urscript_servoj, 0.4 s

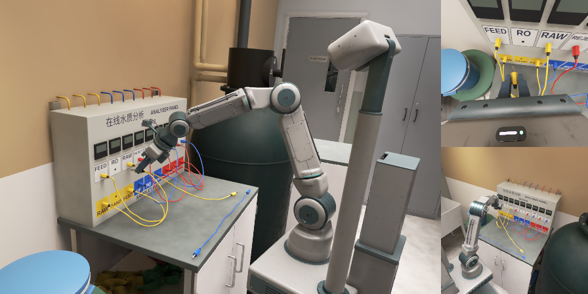R joints -1 19 36 99 -29 29 25, 596 299 214, 56 28 -78, 46 -89 1, 14. Torso joints 446. Base. Camera -225 942 605, 57 -77 -28, -79 -61 7
servoj([-0.0203, 0.3283, 0.6223, 1.7233, -0.5019, 0.5140, 0.4296])
rq_move(223)
set_torso([0.446])
set_base([0.000, 0.000, 0.0000])

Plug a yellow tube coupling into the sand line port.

servoj([-0.2993, 0.4737, 0.3173, 1.6976, -0.7919, 0.4195, 0.8652])
rq_move(255)
